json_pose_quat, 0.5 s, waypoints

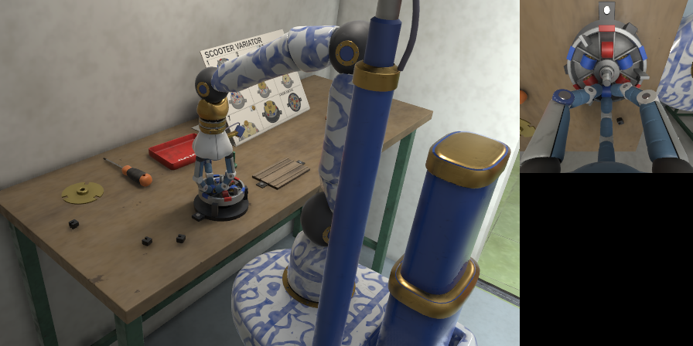R 363 33 70, 0 0 -100, -87 49 0, 12, tips 0 -15 146, 13 8 146, -10 6 144. Base. Camera -329 700 667, 55 -67 -50, -75 -66 6
{"arm": {"position": [0.363, 0.033, 0.070], "rotation": [0.001, -0.505, 0.863, -0.002], "gripper": 0.012, "thumb": [0.000, -0.015, 0.146], "index": [0.013, 0.008, 0.146], "middle": [-0.010, 0.006, 0.144]}, "base": [0.000, 0.000, 0.000]}

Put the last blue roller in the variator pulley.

{"arm": {"gripper": 0.015, "thumb": [0.000, -0.016, 0.146], "index": [0.014, 0.009, 0.146], "middle": [-0.012, 0.007, 0.145]}}
